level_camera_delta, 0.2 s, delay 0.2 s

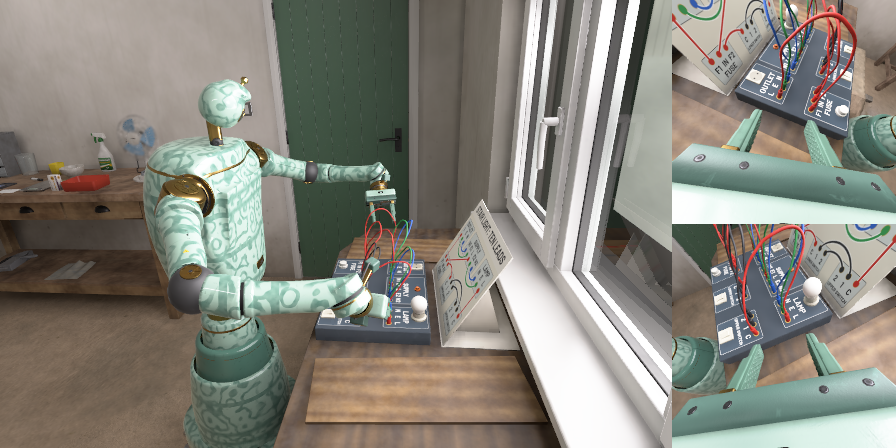R 49 556 825, 27 65 71, 93 0 -36, 61. L 139 555 1394, 4 64 -77, -100 1 -4, 60. Base. Camera 717, -2 37 93, 100 7 0

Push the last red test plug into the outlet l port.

done
